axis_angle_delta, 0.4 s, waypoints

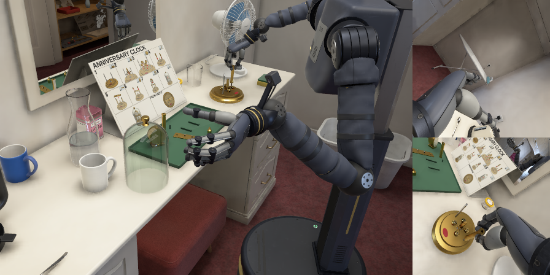R 373 -514 132, 7 -1 -100, 96 29 6, 3, tips 15 38 124, 24 57 125, 6 55 125, -10 43 56, -22 42 51. L 447 561 390, 97 20 12, 19 -98 10, 96, tips 15 12 123, 21 -106 124, 4 -106 125, -13 -107 122, -28 -104 102. Camera 373 1229 762, 5 -86 -51, -99 -9 5

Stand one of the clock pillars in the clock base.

right position: 0.0 -0.1 -2.5; rotation: -0.63 -0.66 -0.41 0.1; gripper: 0.0; thumb: 0.2 1.6 -0.6; index: -0.3 -1.1 -0.4; middle: 0.0 -0.7 -0.4; ring: 0.0 -0.1 0.0; little: 0.1 -0.1 0.1
left position: 0.0 0.0 0.0
